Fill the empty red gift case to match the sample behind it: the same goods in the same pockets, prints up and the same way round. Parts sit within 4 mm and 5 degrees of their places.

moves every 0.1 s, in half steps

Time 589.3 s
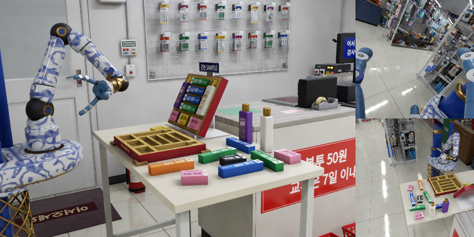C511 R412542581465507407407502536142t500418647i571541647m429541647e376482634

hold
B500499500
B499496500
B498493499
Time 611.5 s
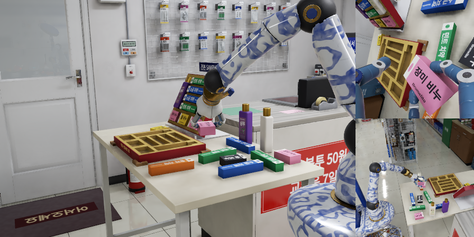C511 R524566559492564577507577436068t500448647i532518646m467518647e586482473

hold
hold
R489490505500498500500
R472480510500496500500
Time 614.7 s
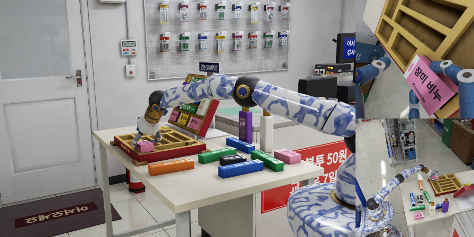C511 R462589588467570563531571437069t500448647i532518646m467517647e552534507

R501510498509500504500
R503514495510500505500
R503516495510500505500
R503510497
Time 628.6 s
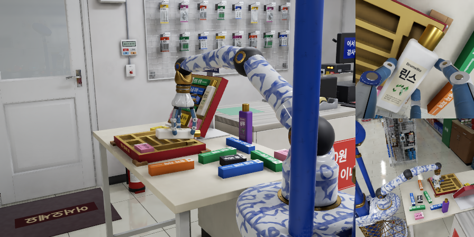C511 R502582595495600499534501406070t500457655i537524654m465523654e556514533

R485522505503476491500
R492512502
R497502499
R502498499500500500500
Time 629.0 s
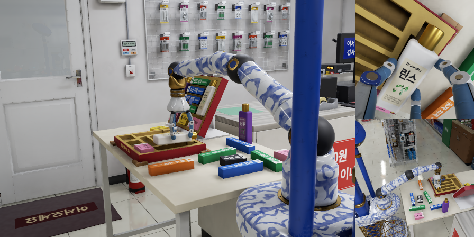C511 R499586596500600500544500410070t500457655i537524654m465523654e552519534

hold
hold
R498506501504500499500
R498516501504498499500
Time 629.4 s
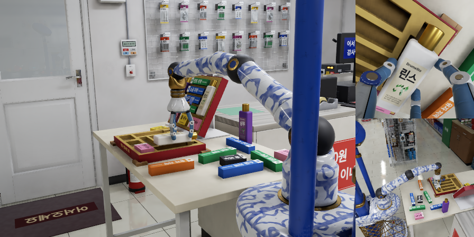C511 R500586596501600501544501410070t500457655i537524654m465523654e552519533

R498514501502498499500
R500510500502500499500
R500512500
R500514500
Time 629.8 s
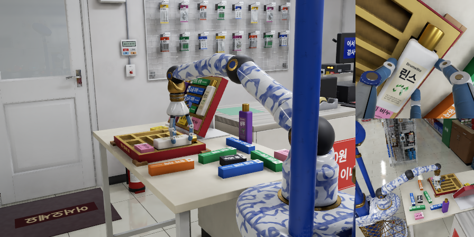C511 R499590596501600502545501411070t500457655i537524654m465523654e551519534

R502516499
R502516499
R500510500
hold
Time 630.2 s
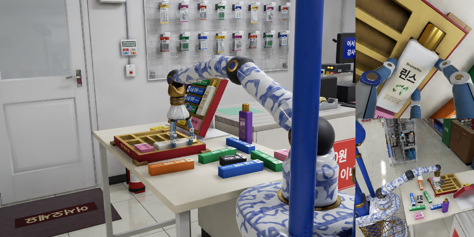C511 R499593596501600502545501411070t500457655i537524654m465523654e552520534

hold
hold
Rt500508500i497495500m503495500
Rt500501500i500500501m501500500
Rt500499500i501500500m499500500
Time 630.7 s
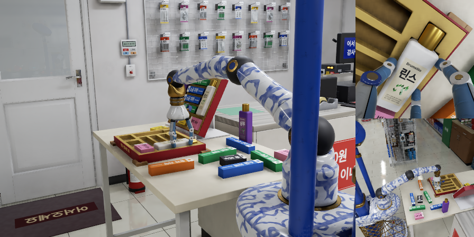C511 R499594596501600502545501411072t500456655i538525655m465524654e552520534

R500496500t500499499i501500499m498501499
R500494500t500498499i502500499m497500499
R500492500t500499499i501500499m498500499
R502486499t500505497i496495497m502496497
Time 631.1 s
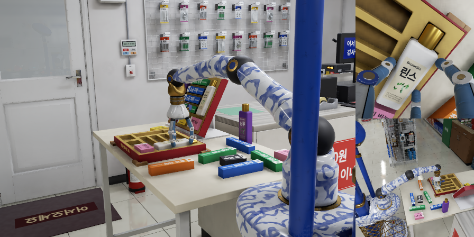C511 R499592596501600502545501411075t500455654i539526654m463525653e552520534

R502482499t500509494i492492493m505494494
R500476500t500504495i493492491m503496494
R498474501t500501494i500498494m497500496
R500484500t500493497i508504498m491505498
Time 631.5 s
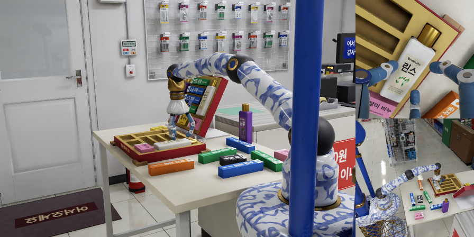C511 R499588596501600502545502411060t500461648i531518646m467520647e551519533

Rt500490498i513508501m487507500
Rt500486500i515509501m486508500
R500498500t500490500i509505501m491505500
Rm497502500
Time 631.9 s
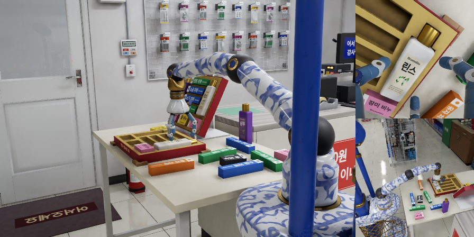C511 R499587596501600502545501411092t500447647i546527647m452528647e551519533

R501498497t500504500i497498500m503498500
R513490494497506497500t500511500i491495500m508495500
R527482487492512494500t500512500i490494500m510494500
R553480475487522492500t500505500i491495500m510494500
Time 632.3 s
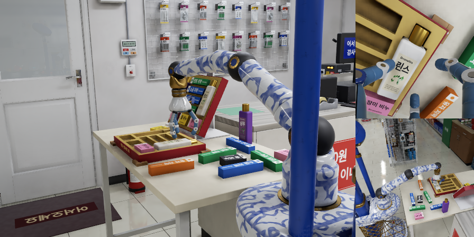C511 R502585594503600500541498409077t500455647i540523647m458524647e553517533

R577482464483532486500t500505500i495498500m504498500
R593484456479540481500t500503500i497499500m504498500
R600490452477542480500t500504499i496497499m504498499
R604494451476544478500t500510498i488492497m512493497
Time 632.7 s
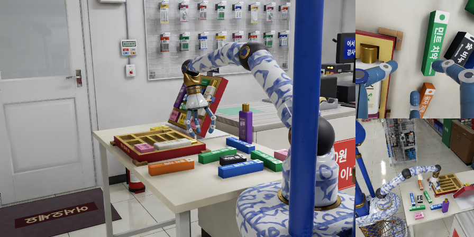C511 R524582584513597482509480402063t500461646i534519646m465520646e561509531

R608496450476544476500t500502500i498498500m502499500
R606500450475544474500t500498501i503502501
R606502450477544474500
R606506450477542474500
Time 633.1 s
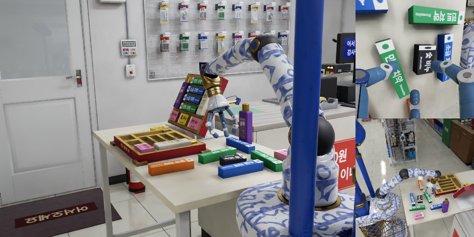C511 R547582572520590461473467410062t500461647i534519647m467519647e570503529

R608508450477540472500
R606512450478540469500
R600516452478538469500m499500500
R590520459482532474500
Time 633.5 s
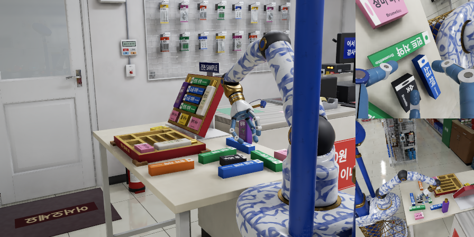C511 R569585561523577441441463428063t500460647i534520647m466520647e577501528

R575524466485526478500
R551526476489518485500
R529524487493510492500
R513516494
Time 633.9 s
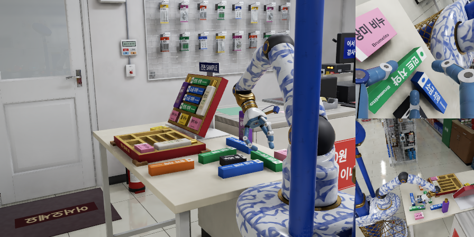C511 R579590556523571433430464438063t500460647i534520647m466520647e581503530

R504506499499500498500
hold
hold
R500516494
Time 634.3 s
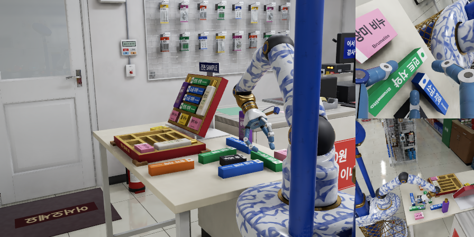C511 R579591556523571433430464438063t500460647i534520647m466520647e581504531

R501532489
R503534489499498498500
R503528491
R502522493
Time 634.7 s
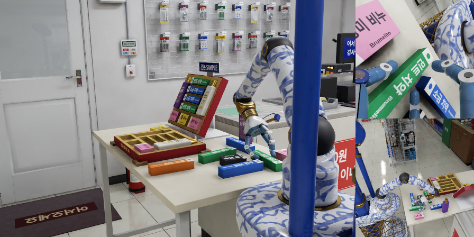C511 R580598554524570433430465437063t500460647i534520647m466520647e580505532

R501516496
R499508498e494500500
Re493498498
hold
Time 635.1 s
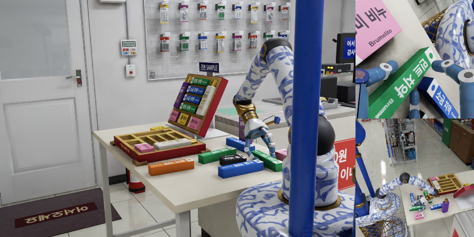C511 R580599553524570433430465437063t500460647i534520647m466520647e580506533

hold
Rt500515500m511494501
hold
Rm512493500
Rm507496499
